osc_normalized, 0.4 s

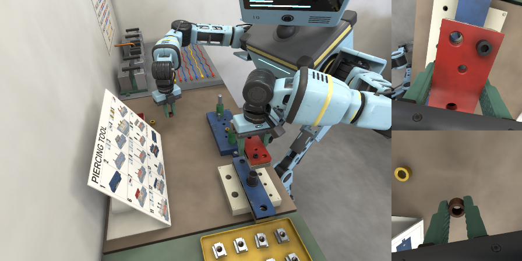R 578 -187 61, 0 1 -100, -100 3 0, 21. L 517 257 173, 0 1 -100, 93 -36 0, 56. Camera 885 596 681, -36 -66 -66, -85 53 -7

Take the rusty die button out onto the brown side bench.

[0.033, -0.030, -0.112, 0.009, -0.002, 0.016, 1.00, 0.000, 0.000, 0.000, 0.000, 0.000, 0.000, 0.17]
